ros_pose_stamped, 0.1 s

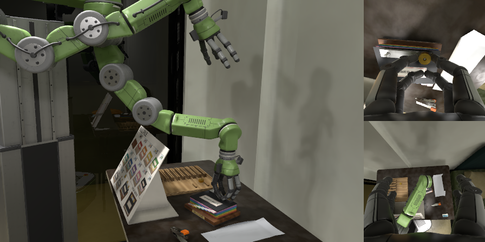R 465 405 579, 23 50 -83, 87 -48 -5, 126, tips 18 -74 147, 18 74 147, -18 74 147, -18 -74 147. L 477 451 78, 0 0 -100, 99 -12 0, 24, tips 19 20 147, 18 -20 146, -18 -8 143, -18 7 143. Base. Camera 1086 -462 578, -66 72 -20, 73 68 2
right_pose: {position: {x: 0.4647, y: 0.4049, z: 0.5794}, orientation: {x: -0.829, y: -0.480, z: -0.235, w: 0.166}}
right_gripper: {position: 0.1261}
right_thumb: {thumb_x: 0.0184, thumb_y: -0.0739, thumb_z: 0.1467}
right_index: {index_x: 0.0184, index_y: 0.0737, index_z: 0.1467}
right_middle: {middle_x: -0.0184, middle_y: 0.0737, middle_z: 0.1467}
right_ring: {ring_x: -0.0184, ring_y: -0.0737, ring_z: 0.1467}
left_pose: {position: {x: 0.4773, y: 0.4509, z: 0.0778}, orientation: {x: 0.748, y: 0.664, z: 0.000, w: 0.001}}
left_gripper: {position: 0.0240}
left_thumb: {thumb_x: 0.0192, thumb_y: 0.0199, thumb_z: 0.1472}
left_index: {index_x: 0.0184, index_y: -0.0202, index_z: 0.1465}
left_middle: {middle_x: -0.0184, middle_y: -0.0076, middle_z: 0.1429}
left_ring: {ring_x: -0.0184, ring_y: 0.0075, ring_z: 0.1429}
base: {forward: 0.0000, left: 0.0000, turn_left: 0.000}

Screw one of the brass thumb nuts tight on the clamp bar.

right_pose: {position: {x: 0.4648, y: 0.4048, z: 0.5794}, orientation: {x: -0.829, y: -0.480, z: -0.235, w: 0.166}}
right_thumb: {thumb_x: 0.0184, thumb_y: -0.0738, thumb_z: 0.1467}
right_index: {index_x: 0.0184, index_y: 0.0736, index_z: 0.1467}
right_middle: {middle_x: -0.0184, middle_y: 0.0736, middle_z: 0.1467}
right_ring: {ring_x: -0.0184, ring_y: -0.0736, ring_z: 0.1467}
left_pose: {position: {x: 0.4772, y: 0.4504, z: 0.0776}, orientation: {x: 0.748, y: 0.664, z: 0.000, w: 0.001}}
left_gripper: {position: 0.0314}
left_thumb: {thumb_x: 0.0192, thumb_y: 0.0248, thumb_z: 0.1462}
left_index: {index_x: 0.0184, index_y: -0.0252, index_z: 0.1465}
left_middle: {middle_x: -0.0184, middle_y: -0.0156, middle_z: 0.1439}
left_ring: {ring_x: -0.0184, ring_y: 0.0155, ring_z: 0.1439}
base: {forward: 0.0001, left: 0.0000, turn_left: 0.000}
